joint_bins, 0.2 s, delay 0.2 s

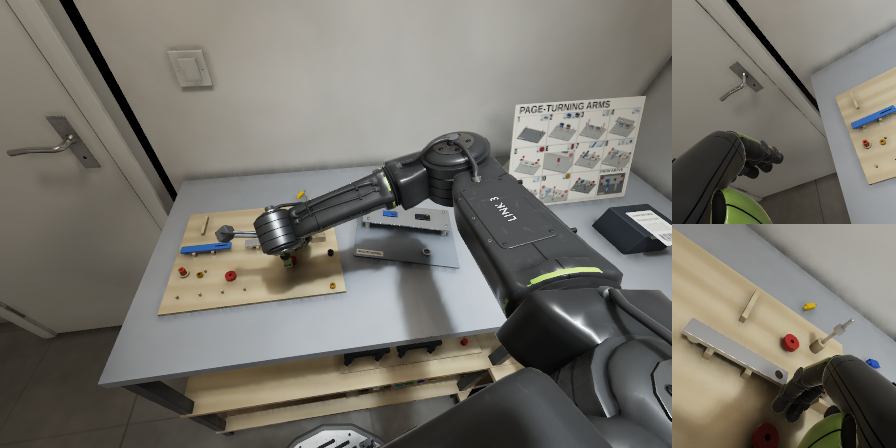R joints 88 23 -109 101 47 -82 111, 515 -88 45, 0 0 -100, 92 -40 0, 37, tips 15 21 124, 24 73 125, 6 73 125, -10 40 66, -21 39 60. L joints -2 120 34 124 105 -71 50, 378 274 375, 0 0 -100, -100 0 0, 96, tips 15 12 123, 21 -106 124, 4 -106 125, -13 -107 122, -28 -104 102. Torso joints 401. Base. Head -23 46. Camera 96 -30 571, 64 -27 -72, -39 -92 0

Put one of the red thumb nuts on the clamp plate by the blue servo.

126 127 127 127 126 129 129 98 128 128 128 128 128 128 128 128 128 128 128 128 128 128 128 128 128 128 128 128 128 128 255 128 128 128 128 128 128 128 128 128 128 128 128 128 128 128 128 128 128 128 128 128
